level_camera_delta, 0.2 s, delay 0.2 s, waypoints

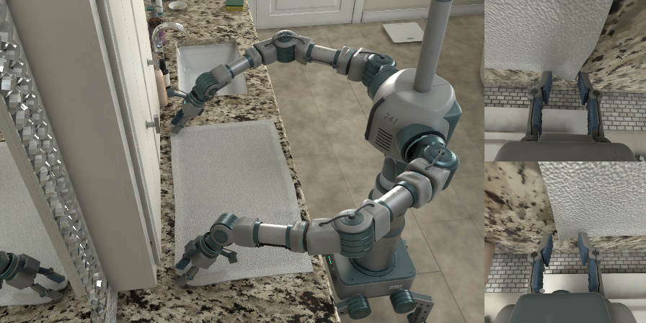R -255 1183 1412, -59 81 -7, 14 1 -99, 40. L -174 1178 767, -59 81 -7, 13 1 -99, 40. Base. Camera 1210, 0 70 72, 100 0 0

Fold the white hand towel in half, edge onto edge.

R550460510514479495500 L550460500488521493500 B500500500
